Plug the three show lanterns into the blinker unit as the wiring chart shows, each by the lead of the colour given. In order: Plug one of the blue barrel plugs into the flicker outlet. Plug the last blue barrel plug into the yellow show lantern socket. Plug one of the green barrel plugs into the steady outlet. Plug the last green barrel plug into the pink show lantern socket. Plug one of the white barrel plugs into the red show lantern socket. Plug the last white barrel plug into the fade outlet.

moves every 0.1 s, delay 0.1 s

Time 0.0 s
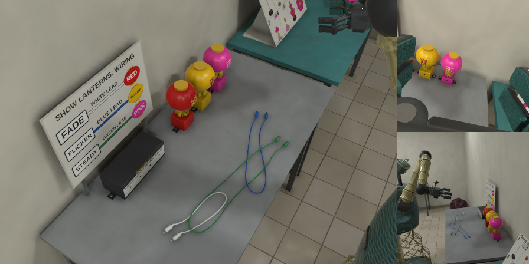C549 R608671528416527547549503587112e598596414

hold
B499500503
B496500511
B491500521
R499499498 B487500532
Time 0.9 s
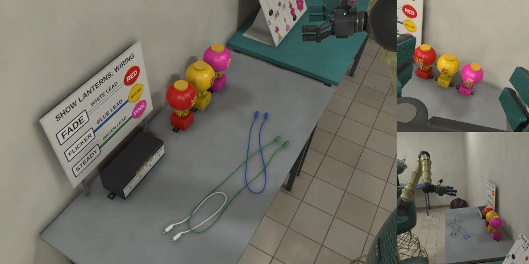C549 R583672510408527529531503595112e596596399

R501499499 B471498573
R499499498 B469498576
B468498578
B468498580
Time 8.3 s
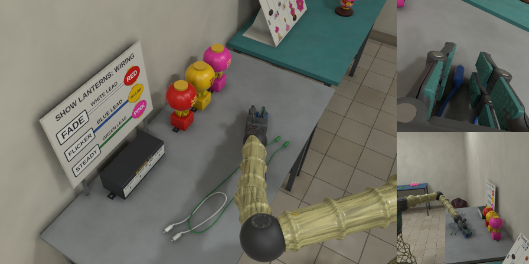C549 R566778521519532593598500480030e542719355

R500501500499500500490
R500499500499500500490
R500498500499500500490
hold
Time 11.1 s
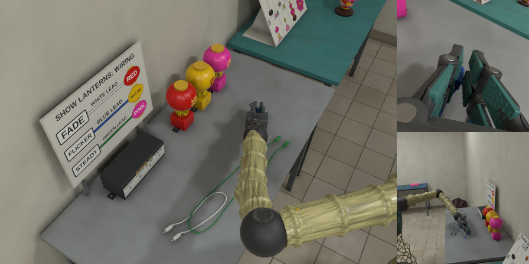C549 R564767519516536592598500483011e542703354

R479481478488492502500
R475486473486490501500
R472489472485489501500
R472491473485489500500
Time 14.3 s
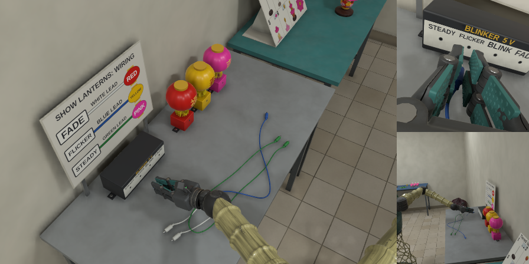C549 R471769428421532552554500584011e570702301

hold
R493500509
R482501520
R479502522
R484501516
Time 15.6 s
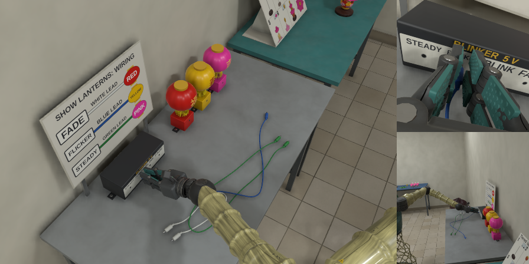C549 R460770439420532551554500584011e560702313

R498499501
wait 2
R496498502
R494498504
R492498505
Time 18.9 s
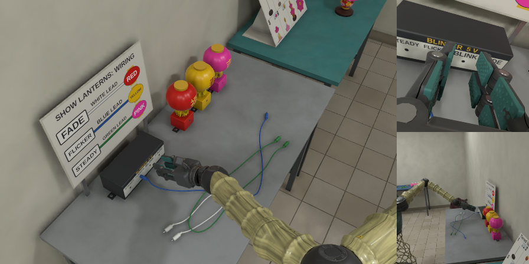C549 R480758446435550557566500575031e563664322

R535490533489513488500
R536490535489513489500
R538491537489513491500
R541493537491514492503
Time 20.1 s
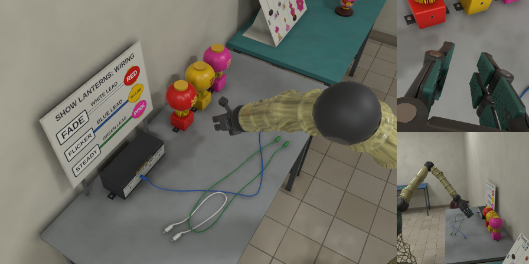C549 R532753489481574565596501527034e567626370

R544506532508514501500
R543507531511514501500
R540508529513513501500e466566474
R537508526515512501500e467574474
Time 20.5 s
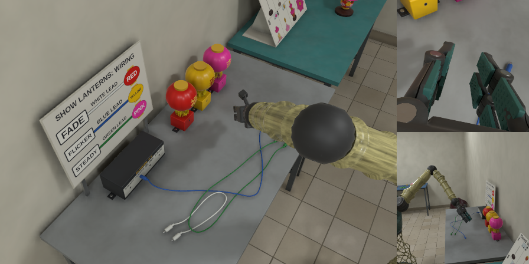C549 R553756504497563577600500504034e555646364

R536509525516512500500e470580477
R534509524516512499503
R532510522515511498500
R530510520514510498500
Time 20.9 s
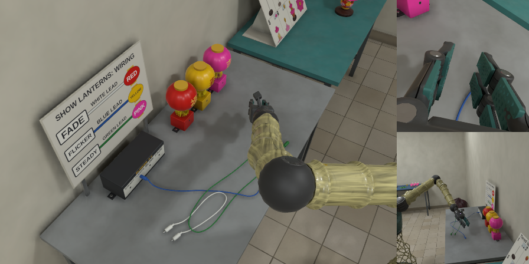C549 R567760514512545589599500487037e544680356

R524508516512508498500
R516505511509505498500
R509502506
R504500502502501500500
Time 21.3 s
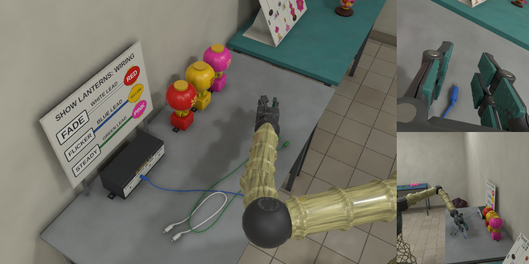C549 R575763519520533592598500479037e542703354

hold
R500500499
hold
hold
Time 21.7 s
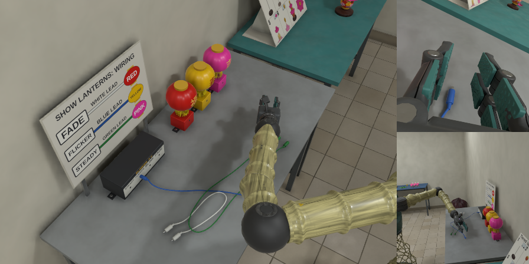C549 R575763519521532592598500478037e542704354

R500509499500499500496
R500519499500499500494
R500526499500499500500
R500528500
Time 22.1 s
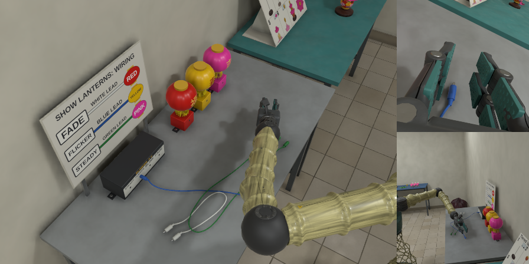C549 R575768519520532593598500479031e542711354

R501524499
R501516499
R501510499
R501506500
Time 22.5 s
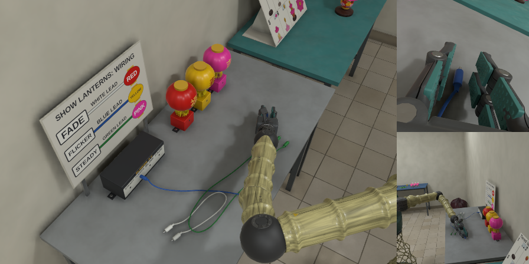C549 R575777519519532593598500480031e542719354

hold
R500502500
hold
hold
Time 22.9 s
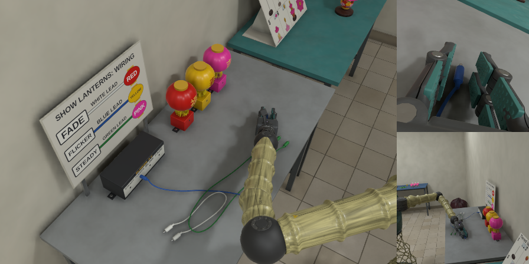C549 R575778519519532593598500480031e543720354

R500500500499500500490
R500498501499500500490
R500497501499500500490
hold
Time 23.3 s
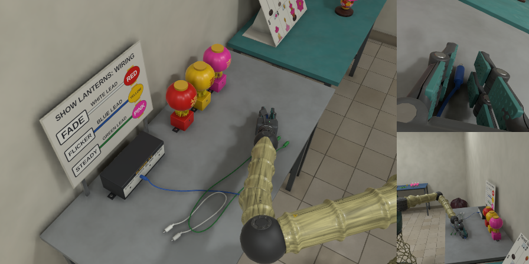C549 R575778519519532593598500480021e542718354

hold
hold
R500500499500500500491
hold
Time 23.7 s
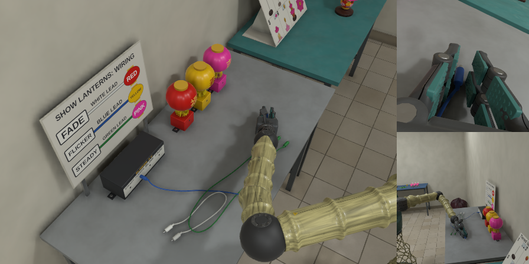C549 R575777519519533593598500480017e542718354

hold
R500499500500500500497
hold
hold
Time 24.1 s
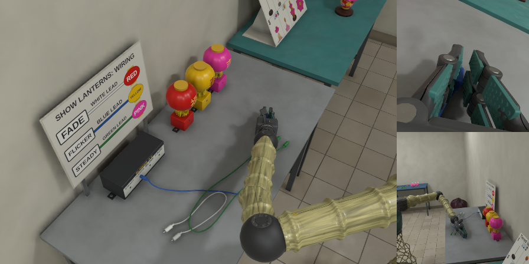C549 R575777519519533593598500480012e542718354

R501499500500500500494
R501499500500500500494
R501500499500500500494
R500500499
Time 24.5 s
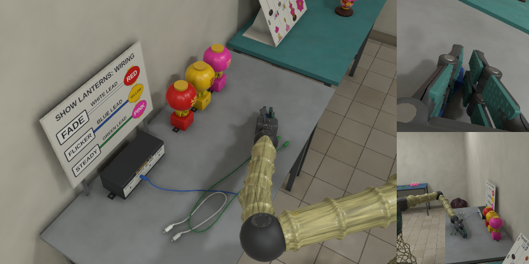C549 R575777519519533593598500480012e542718354

hold
hold
hold
R501495500
R501489500
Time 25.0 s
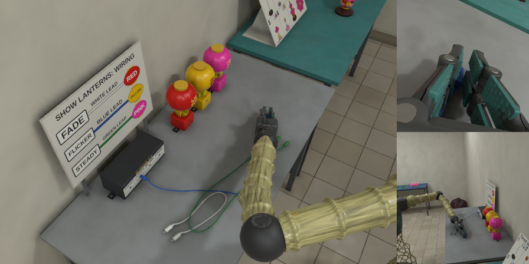C549 R575776519519533593598500480012e542717354

R500480500
R498473500499499501500
R495472500496495501500
R492476501494491501500e499437519
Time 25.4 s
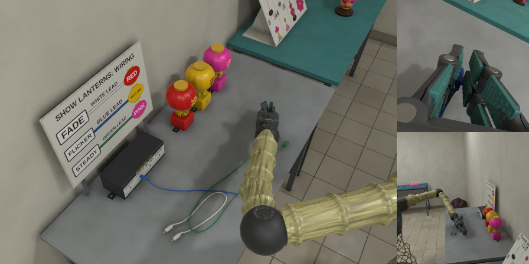C549 R573766519514537592599500485012e541703356

R488483502491488501500e501427526
R485488502490486501500e505424533
R483491502489485500500e510426538
R482492502490483500500
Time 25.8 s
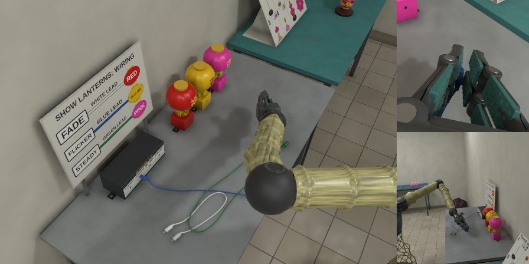C549 R567761520496550587600500505012e544672369

R481492501491482500500
R481494500493482499500
R479496500496481499500
R478498499498481500500
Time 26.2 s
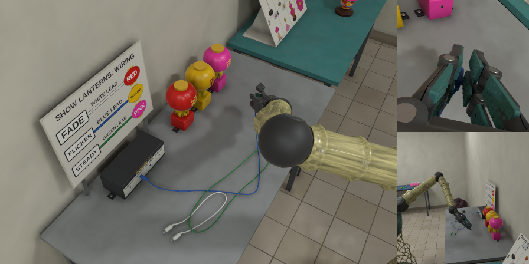C549 R558759521474557578595500532012e549654382

R478500499500481501500e502493519
R479502499501480501500
R480504498503480502500
R481506498505481503500
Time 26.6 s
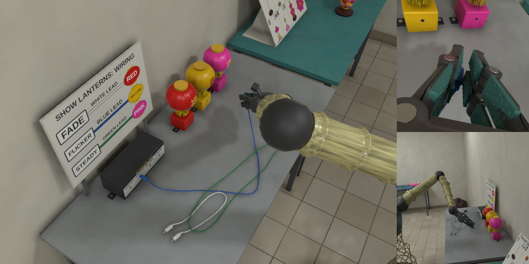C549 R549760520452555569582500557012e549654389

R482508497506483505500e489527512
R484509497507483507500e489529516
R486509498508483509500e489532519
R487510498508484509500e491533523
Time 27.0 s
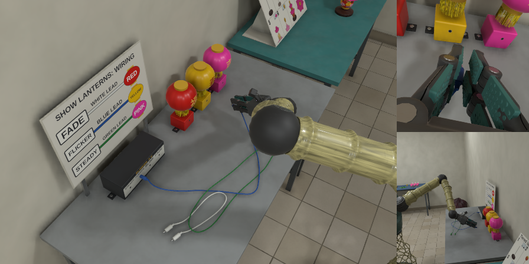C549 R543764520434544561568500573012e545666395

R485511500507487508500
R484511503505489507500
R485509506503493505500
R486507507501496503500
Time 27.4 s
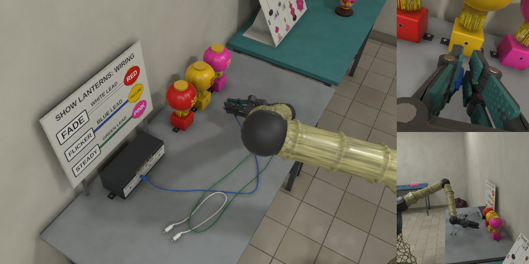C549 R536768521422533553556500583012e542676403

R489503506
R493500503
hold
R500499500
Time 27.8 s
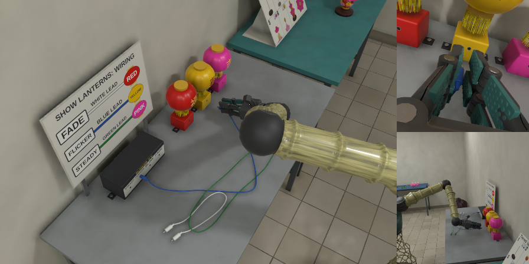C549 R532769523421532552555500584012e542677404

hold
hold
R490501512501501500500e501501508
R481502523
R481503522
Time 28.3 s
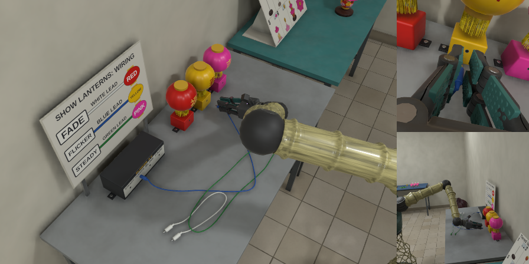C549 R528770528421531553555500583012e542678408

R487502514
R491499507
R494497503
R495496501
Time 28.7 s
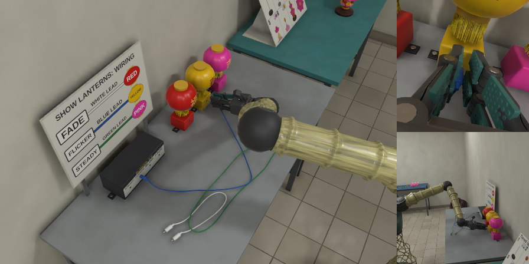C549 R523771533421532553555500583012e542680409

R496497501
R496498502
R497500503
hold
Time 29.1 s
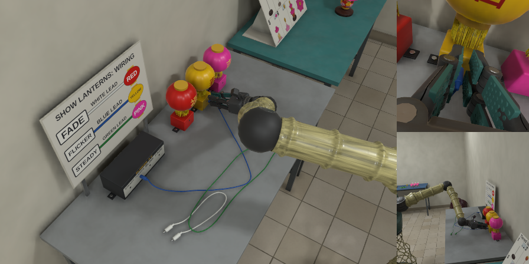C549 R522770533421532553555500583012e542680409

R498501502
hold
R499500502
hold
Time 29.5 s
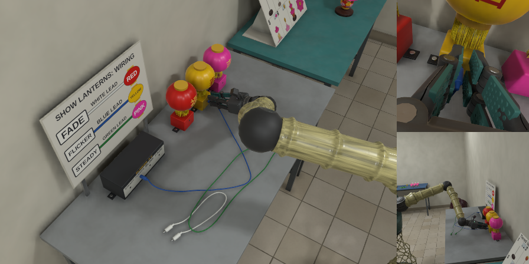C549 R521770533421532552555500584012e542680410

R496500503
R494499505e501499504
R492499506
R491500507
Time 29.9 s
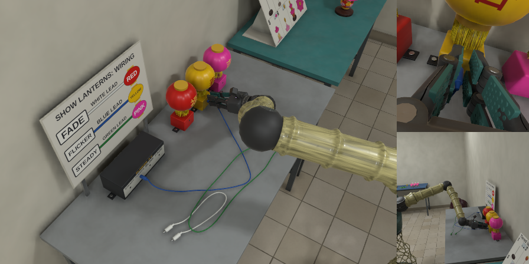C549 R521770534421533552555500584012e543679411

hold
hold
R499499501
R502499499
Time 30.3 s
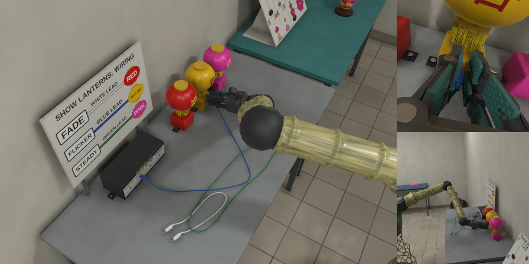C549 R520770535421532552555500583012e543680411

R503499499
hold
hold
R501499499500500499518
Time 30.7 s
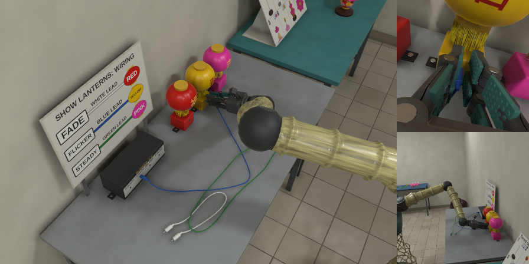C549 R520770534421531552555500583012e543680410

hold
hold
R500499500
hold
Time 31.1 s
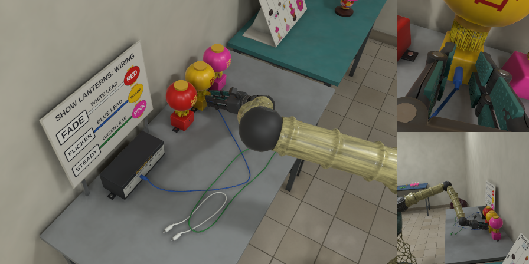C549 R520770535421532552555500583030e543680410

hold
hold
hold
hold
R503498498
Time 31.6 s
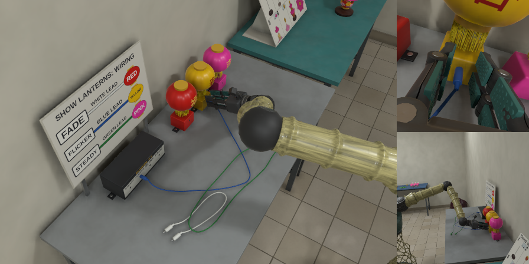C549 R520770535421532552555499583030e543680410

R507494496
R513488492
R518483488500501500500e502485490
R519481486498504498500
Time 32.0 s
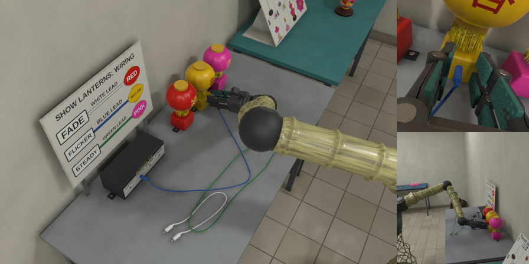C549 R525766532421532553556499583030e543677407

R518480486497507496500
R516483487495510493500
R514487488494513492500
R513490490493514491500e509468475
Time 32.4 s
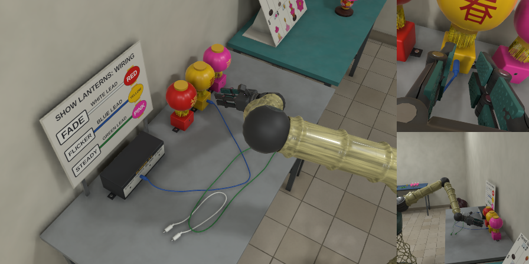C549 R531760526430541559564500576030e545666396

R513492491492515491500e513463479
R513491491491516492500
R514491490491517493500
R514491489492517493500
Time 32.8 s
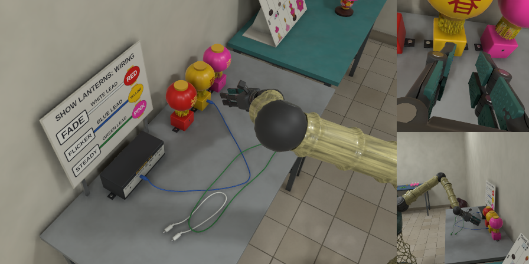C549 R537757522450555566580500560030e551650389

R515492489492517494503
R516493489492517496500
R517494488493518497500
R518495487496519497500
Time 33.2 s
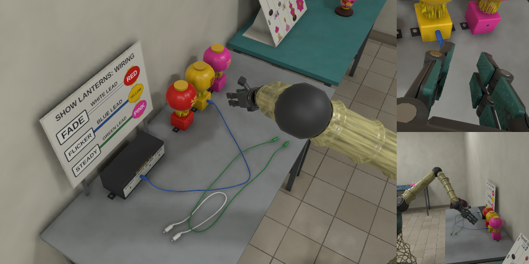C549 R544754518470566569592501539033e559636386

R519496486498519498500
R519497485498519499500
R520499485499519500500
R521500485500520500500
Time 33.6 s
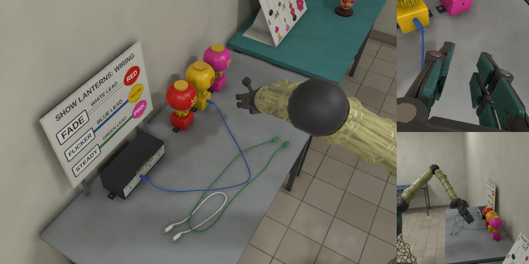C549 R553752511493569572600500509033e561632379

R520501484500520499500
R519503485501519499500
R519504485502519500500
R518505484505519499500
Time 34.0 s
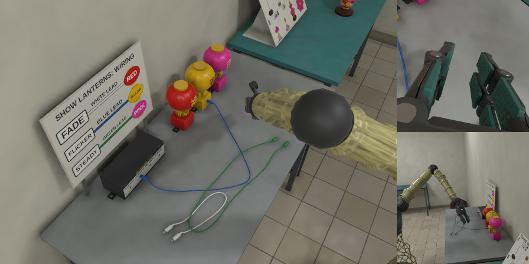C549 R561753505512568572599500485033e560636371

R517506484506518498503
R517507484508517497500e484541467
R516507485509517496500e484547466
R515508485509517495500e485549470
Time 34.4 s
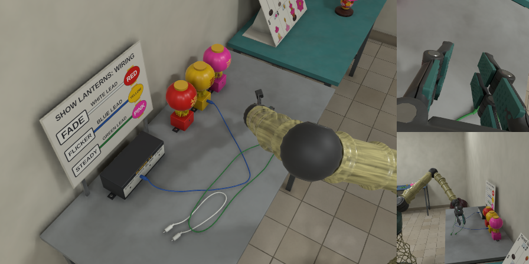C549 R568756498532560573591500460036e553652357

R514509485509516494500e487548474
R514509486510515494500
R513509486510515493500
R513509487509515493500
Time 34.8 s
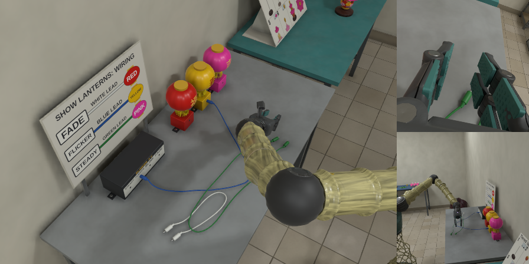C549 R574759492553546571580500440036e549673347

R511509489508513493500
R508506492506510494500
R505504494503507496500
R503502497
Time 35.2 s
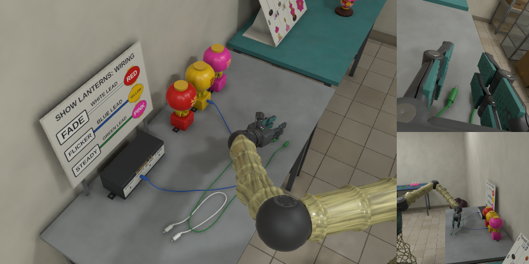C549 R577762488569533565568500427036e546685345

R502500499
hold
hold
R500504501501504500497
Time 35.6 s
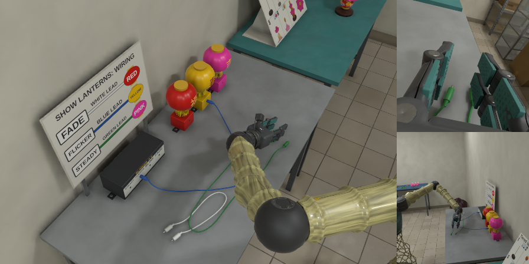C549 R578763487570533563567500426036e546685346

R499509502500508500494
R499516503500511500500
R499520503500513500500
R500522502500509500500
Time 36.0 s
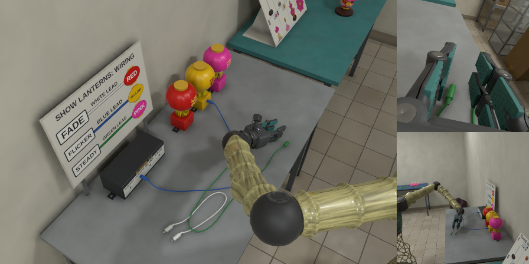C549 R577769488579532552555500417030e543689355

R500521501e495517511
R501517499500501500500
R501514499
R501510500
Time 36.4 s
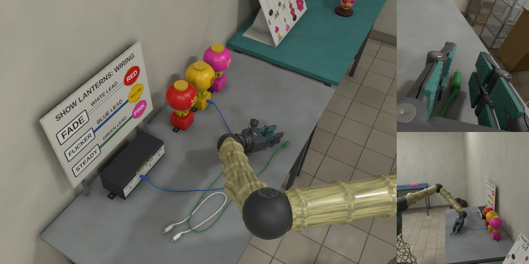C549 R577777488581532549552500415030e541695358

R501506500
hold
hold
hold
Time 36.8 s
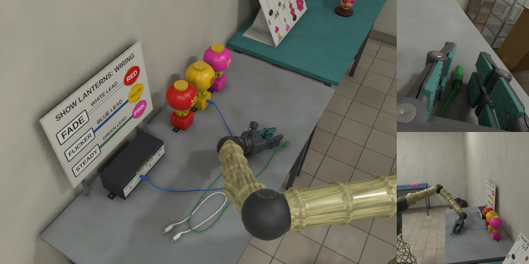C549 R577778488581532550552500415030e541696358

R500499500499500500490
R500498500499500500490
R500498500500500501493
hold
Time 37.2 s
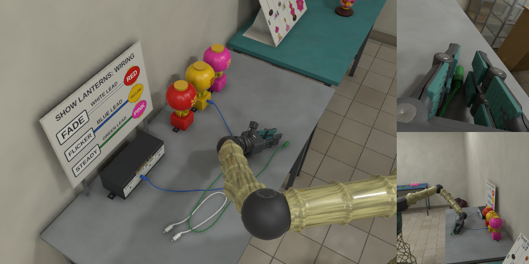C549 R577778488581532550552500415018e541695358

R501498500
R501499500500500500493
hold
R500499499500500500494
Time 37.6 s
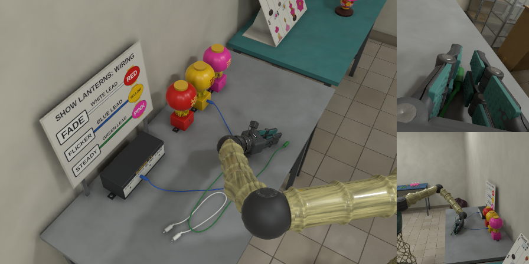C549 R577777489581532550552500415013e541695358

R500499499500500500494
R500499500500500500494
R501500500
hold
hold
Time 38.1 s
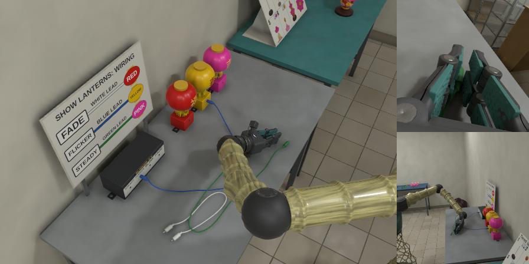C549 R577777488581532550552500415012e541695358

hold
Re500487507
Re499475518
R500499500e500468521
